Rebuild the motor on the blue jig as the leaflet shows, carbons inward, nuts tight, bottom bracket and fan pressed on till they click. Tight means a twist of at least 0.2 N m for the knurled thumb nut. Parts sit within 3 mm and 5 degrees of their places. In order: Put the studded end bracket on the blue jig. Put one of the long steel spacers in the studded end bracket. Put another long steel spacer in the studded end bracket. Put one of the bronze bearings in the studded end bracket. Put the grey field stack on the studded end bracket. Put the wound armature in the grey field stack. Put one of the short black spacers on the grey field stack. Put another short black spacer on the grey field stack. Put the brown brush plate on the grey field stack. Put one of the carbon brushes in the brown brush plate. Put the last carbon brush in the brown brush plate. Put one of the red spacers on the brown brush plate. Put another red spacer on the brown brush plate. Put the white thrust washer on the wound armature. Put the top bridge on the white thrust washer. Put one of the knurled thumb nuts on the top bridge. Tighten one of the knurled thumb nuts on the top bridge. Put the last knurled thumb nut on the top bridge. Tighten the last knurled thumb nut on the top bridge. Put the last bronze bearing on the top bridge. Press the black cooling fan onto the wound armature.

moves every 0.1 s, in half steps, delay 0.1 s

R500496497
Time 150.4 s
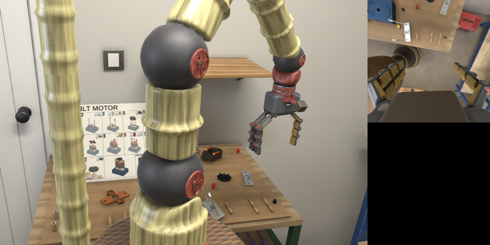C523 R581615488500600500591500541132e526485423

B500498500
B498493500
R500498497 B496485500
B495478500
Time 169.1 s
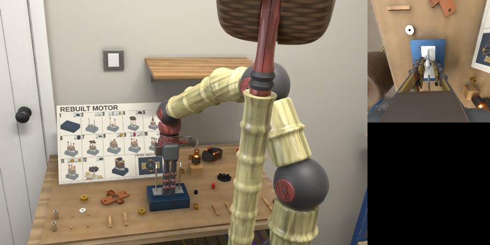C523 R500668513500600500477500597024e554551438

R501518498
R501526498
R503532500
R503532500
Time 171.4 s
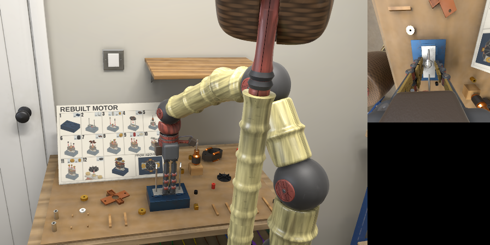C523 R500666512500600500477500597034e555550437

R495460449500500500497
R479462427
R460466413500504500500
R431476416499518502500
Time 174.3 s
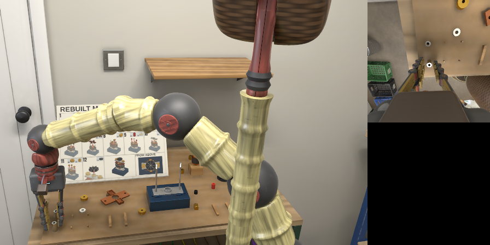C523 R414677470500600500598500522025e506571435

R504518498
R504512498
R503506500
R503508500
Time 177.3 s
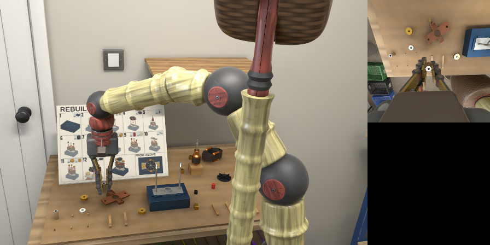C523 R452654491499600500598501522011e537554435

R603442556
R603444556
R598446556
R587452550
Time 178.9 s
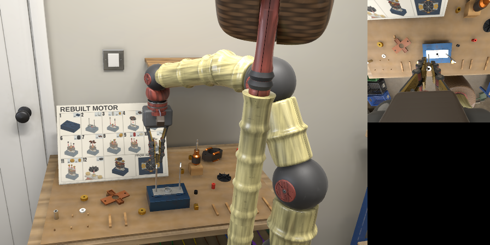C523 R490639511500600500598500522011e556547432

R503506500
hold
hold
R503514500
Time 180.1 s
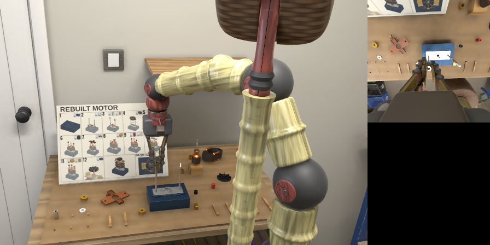C523 R490647511501600499598500522011e554548434

R502524497
R502544497
R503560500
R503566500
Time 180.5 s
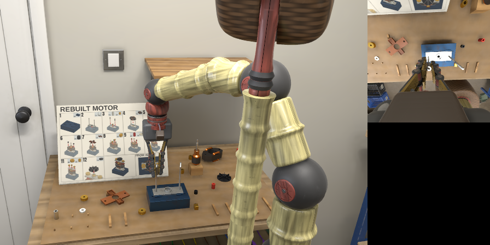C523 R490654511501600499598500522011e553550436

R502566497
R502552497
R504534498
R504516498
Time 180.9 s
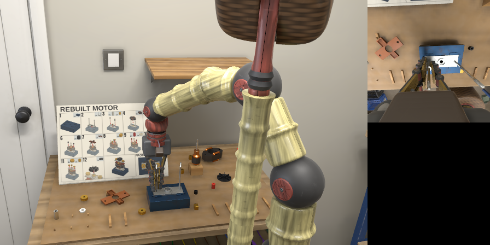C523 R490667511501600499598499522011e550552438

hold
hold
R503500500500500500510
R503496500499500502508
R503482500
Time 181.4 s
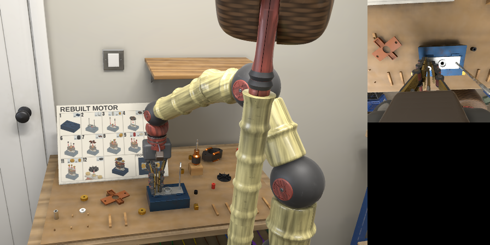C523 R490669511500600500598500522011e550552439

R503460500
R501426498
R502402497
R504394498
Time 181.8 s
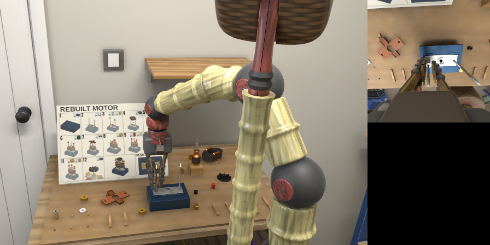C523 R490658511500600499598501522019e554549435

R500400500
R496424499
R488450496500500497512
R467464491
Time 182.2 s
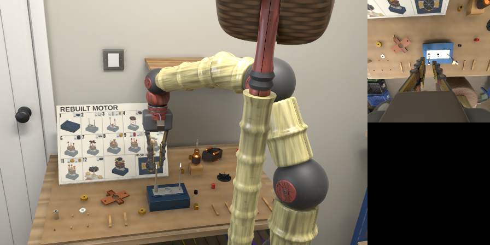C523 R490640510500600500598500522019e555547432

R443470483500500500500
R415476474
R396488465
R390512460
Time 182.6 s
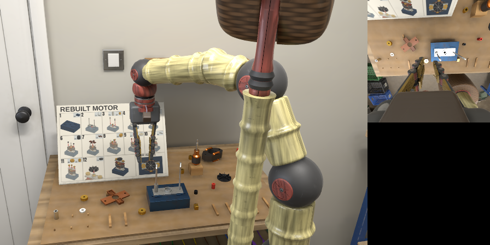C523 R474634507501600500598500522031e547549435

R393532460
R398548459
R401558459
R402562457500500503500
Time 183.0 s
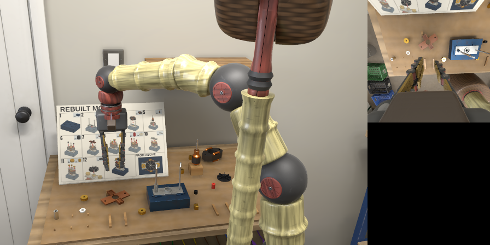C523 R453641500501600500598499522031e536554438

R401562459
R401558459
R401556459
R404550461
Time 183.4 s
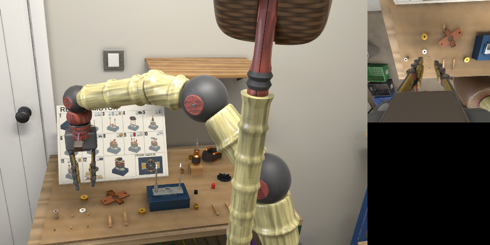C523 R431654491501600500598499522031e520562440

R415546467
R439534475
R462522484
R485508494
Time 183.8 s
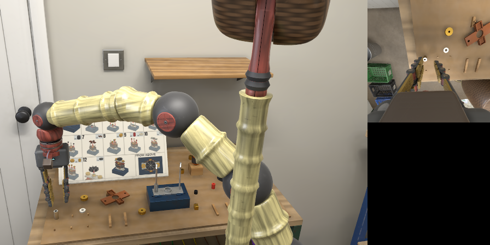C523 R412665484501600500598499522031e504573441

R498500499
hold
hold
R503510502502500501493
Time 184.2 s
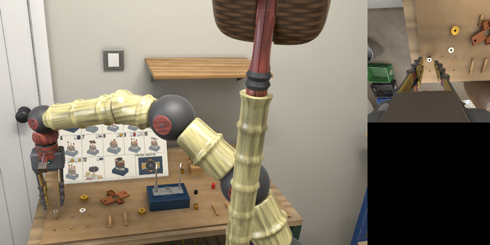C523 R410666484500600500598500522031e504574441

R505522504
R505538504
R504546505
R503544502
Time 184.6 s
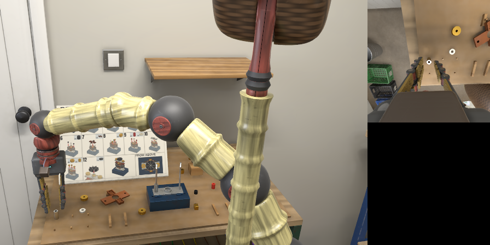C523 R410671484500600500598500522031e503575442

R503532500
R504518498
R504512498
hold
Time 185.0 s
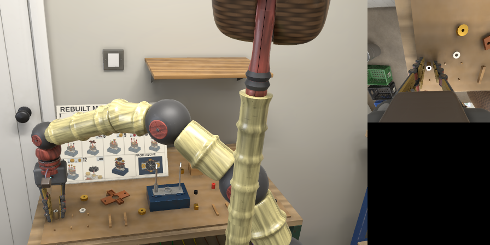C523 R411680485500600500598500522024e502577443

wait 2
R503500500500500500490
R503498500500500500490
R503498500500500500490
hold
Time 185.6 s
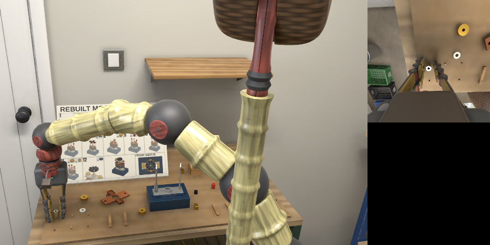C523 R411680485500600500598500522024e502577443

hold
R504498498500500500486
R504498498
hold
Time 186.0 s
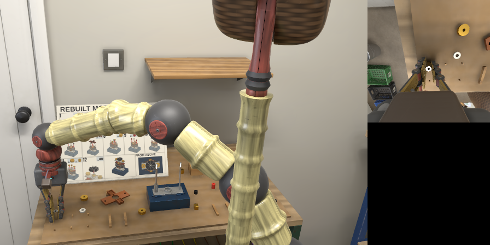C523 R411680485500600500598500522012e502577443

hold
R501496498500500500495
R503494500
R507480500
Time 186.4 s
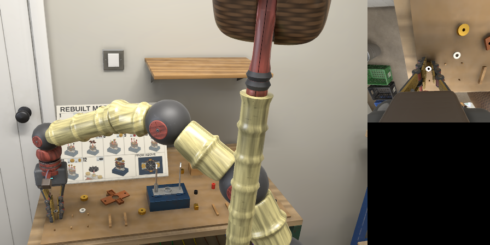C523 R411680485500600500598500522012e502578443

R518464503
R540448513
R568442523
R592436531
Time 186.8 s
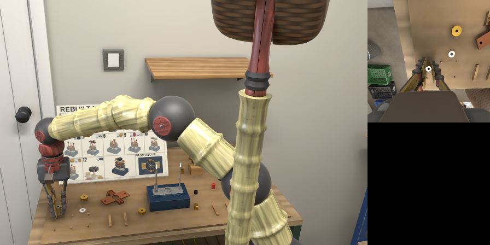C523 R416673487500600500598500522012e510571442

R607434534
R611434538
R611434538
R611436538
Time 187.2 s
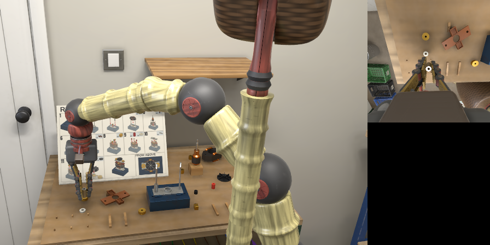C523 R436661493499600500598501522012e523561441

R613436539
R613436539
R615438540
R616442539
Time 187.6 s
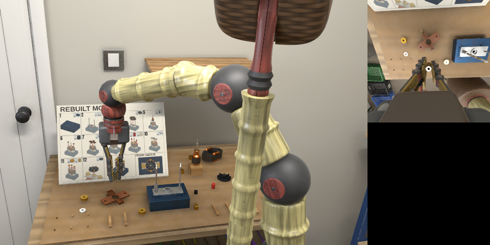C523 R463646502499600500598501522012e544551436

R619446538
R622454541
R623466542
R619478538
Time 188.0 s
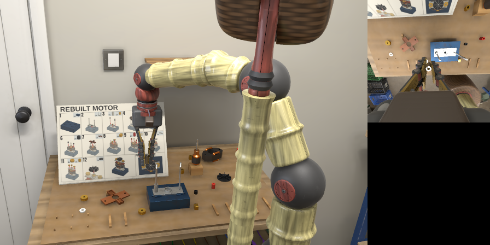C523 R488636510499600500598501522012e557547431

R609486534
R585492526
R557494517
R528496509
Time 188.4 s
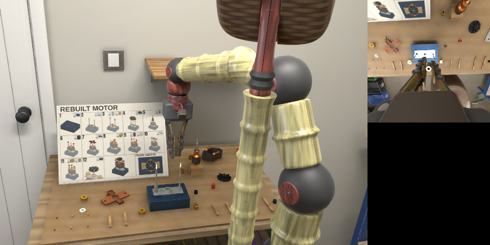C523 R507634515499600500598501522012e563546428

hold
hold
hold
R504510495
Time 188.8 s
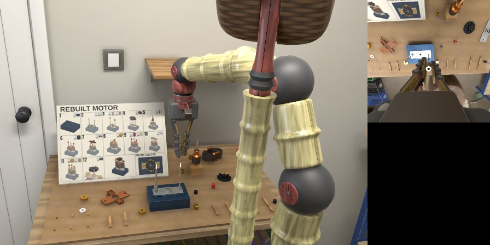C523 R511634516500600500598500522012e563546428

R505522494
R505526494
R504522495
R502518497
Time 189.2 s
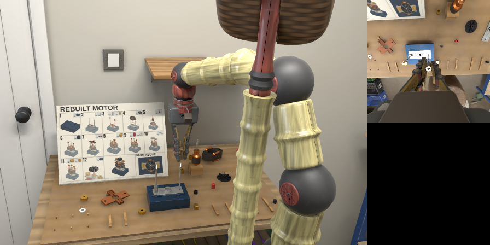C523 R511639515500600500598500522012e563546428

R501514498
hold
R504500498
hold
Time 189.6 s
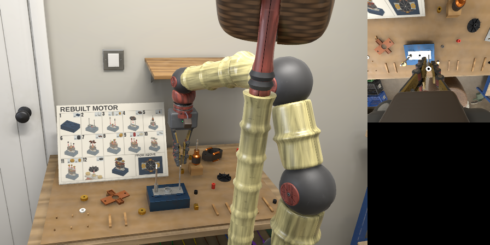C523 R511642515500600500598500522012e563546428

hold
R503516500
R503530500498500499500
R503524500
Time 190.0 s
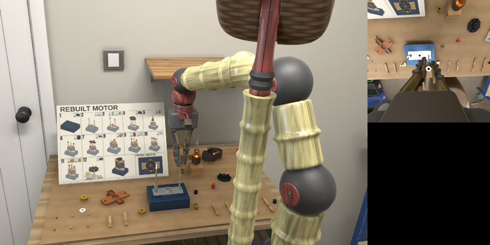C523 R511644515500600500598500522012e563547429

hold
hold
hold
hold
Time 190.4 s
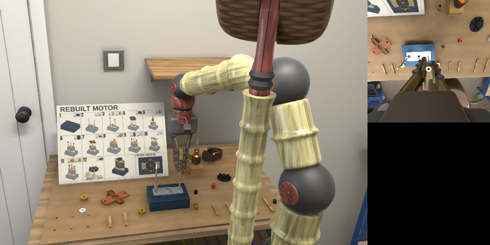C523 R511647515501600499598500522011e562547430

R503516500
R504538498
R502556497
R502564497
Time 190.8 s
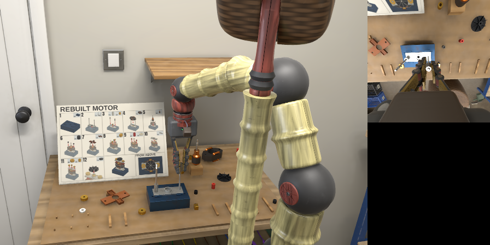C523 R511652515501600499598500522011e561548432

R504566498
R504562498
R504544498
R502528497
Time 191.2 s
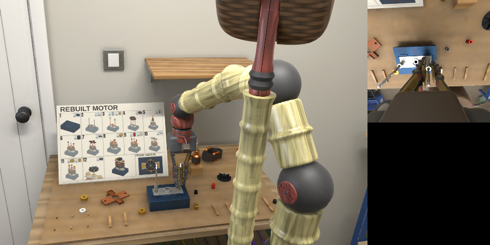C523 R511665515501600499598500522011e559550435

R502510497
hold
hold
R503500500500500500510
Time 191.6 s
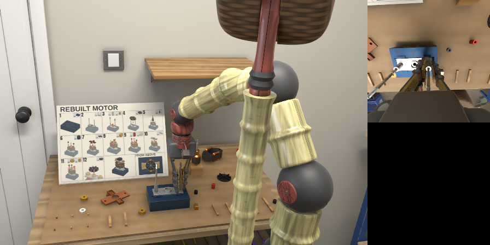C523 R511669515500600500598500521011e559550436

R503498500500500500508
R503482500
R503462500
R503430500
R504406498
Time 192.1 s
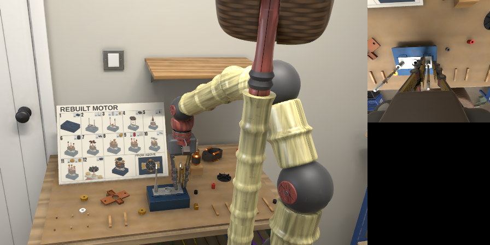C523 R511661515500600500598500522019e560549433

R503394500
R502400501
R500424503500504500500
R501448508500510500517
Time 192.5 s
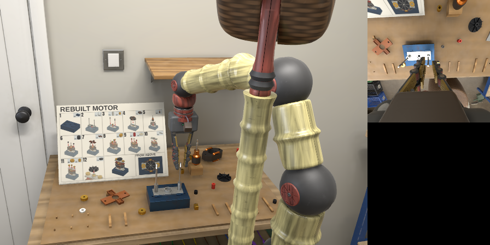C523 R511641515500600501598500521019e563546428

R502460527504520501500
R503464547509532502500
R504478568515542504500
R505494584519550504500
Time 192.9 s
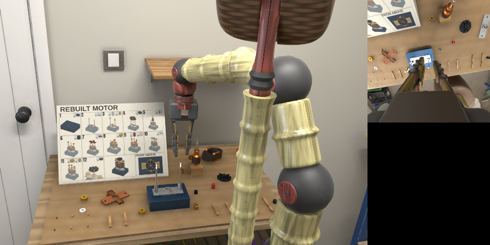C523 R511634525500600507600501498032e562546431

R507520595524556508500
R508542600527562508500
R510562597526566509500
R506574592523566510500
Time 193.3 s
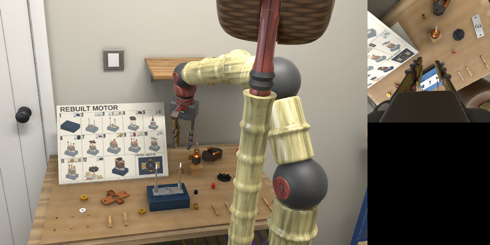C523 R513643546502597523589509455036e559550440

R504586578515568506500
R501596563509568504500
R501598543498558499500
R502590521486546495500
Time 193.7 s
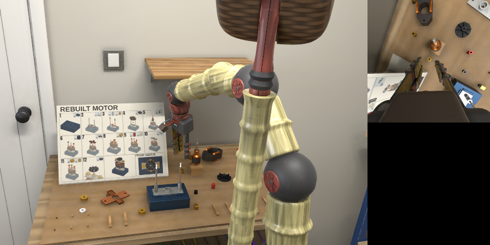C523 R513660560510596526562515423036e552556452

R502566507480528493500
R503540500481514496500
R505514496490506497500
R505502496
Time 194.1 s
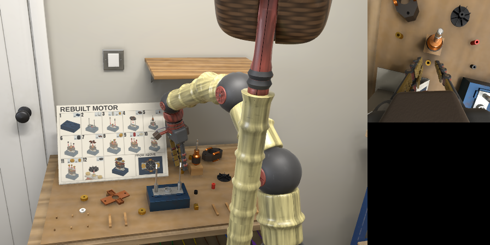C523 R513673561518598510546501411036e545565466

hold
hold
hold
hold
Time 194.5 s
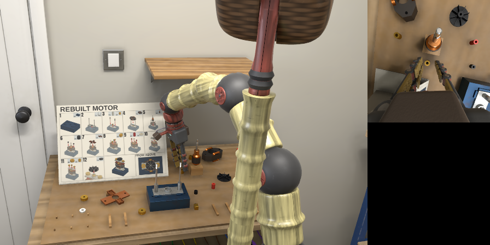C523 R513673561519598510546500411036e545566467

R502498501
hold
hold
hold
R502504501499500502492
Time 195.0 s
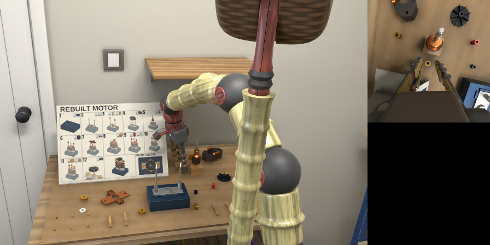C523 R513674561519598510546500411036e545566468

R500512503
R502516504500500500500
R502512501
R503506500500500500477
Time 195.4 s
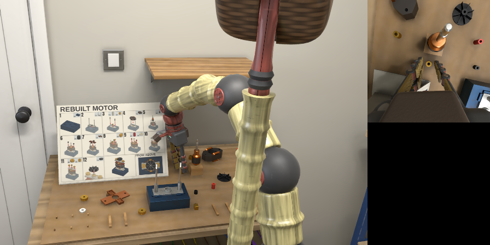C523 R513676562518598509546500411029e544567469

hold
hold
hold
hold
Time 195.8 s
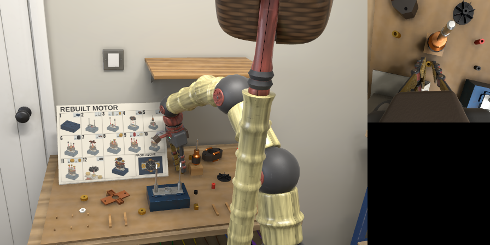C523 R513677562518598509546500411016e544568469

hold
R501496498500500500493
R502494497
R502480494504498501500
R501462486506494502500
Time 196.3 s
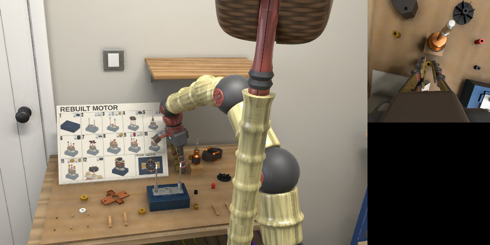C523 R513677562519598509546500411015e544568469

R497436463509476502500
R495416444510454500500
R491402431508440499500
R491400426502434497500
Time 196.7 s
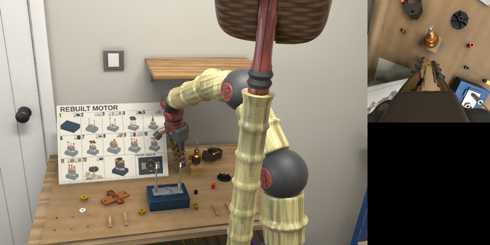C523 R512665555515597519561506421015e549559456

R487402423496432495500
R484404421492432494500
R480412413492432494500
R478422409491434496500
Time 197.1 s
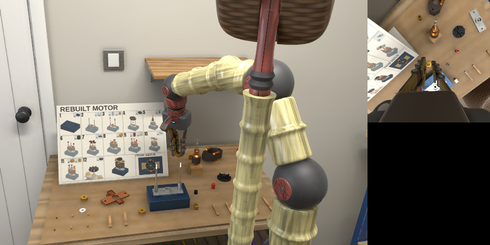C523 R508642536506597525594503467015e560547431

R477448413492442497500
R477476423492450497500
R481504438494460498500
R485522454494468501500
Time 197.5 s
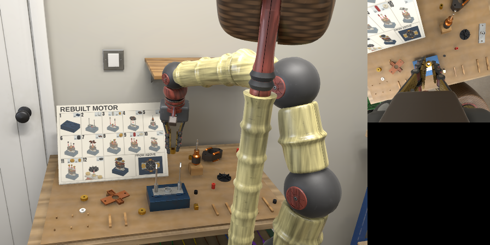C523 R503633520499597523600500504015e565545422

R493536472497478500500
R498548486499488502500
R501568496
R503582500
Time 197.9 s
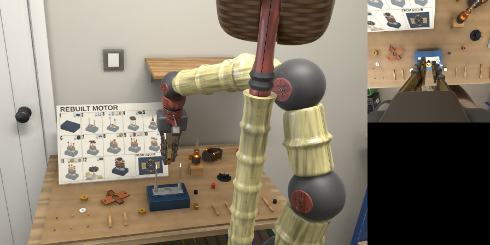C523 R500643514495598521598500521015e565546421

R503570500500500500500
R502546497
R504520495
R504504498
